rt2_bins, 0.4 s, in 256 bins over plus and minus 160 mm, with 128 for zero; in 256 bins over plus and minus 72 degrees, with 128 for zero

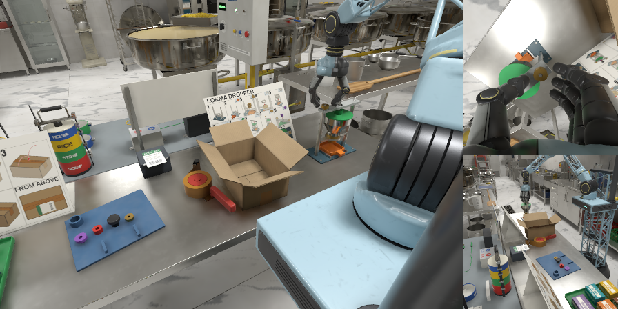R 610 -372 1068, 0 0 -100, 69 72 0, 42, tips 0 -34 176, 30 31 178, 0 32 178, -30 31 178. Camera -86 406 1470, 74 -37 -56, -46 -89 -3

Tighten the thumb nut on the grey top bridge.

0 130 132 122 128 128 168 212 128 136 128 128 121 128 128 121 128 128 121 128
